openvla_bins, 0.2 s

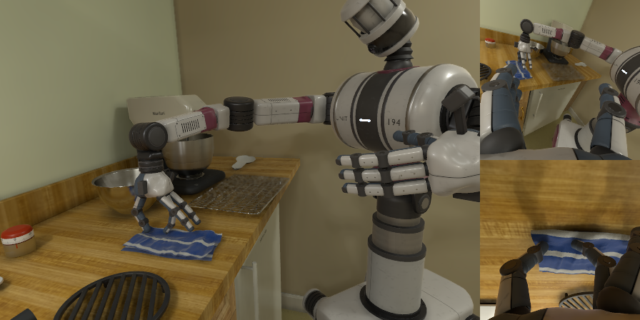R -215 173 755, 5 99 14, 97 -1 -22, 36, tips 0 -28 145, 23 103 129, 0 26 146, -23 103 129. L 218 -9 462, -55 -9 83, 78 -42 47, 126, tips 0 76 145, 23 -74 147, 0 -74 147, -23 -74 147. Camera 347, -5 -97 -22

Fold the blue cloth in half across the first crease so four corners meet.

127 129 126 129 120 126 72 128 128 128 128 128 128 128 128 128 128 128 128 128 128 128 128 128 128 255 128 128 128 128 128 128 128 128 128 128 128 128
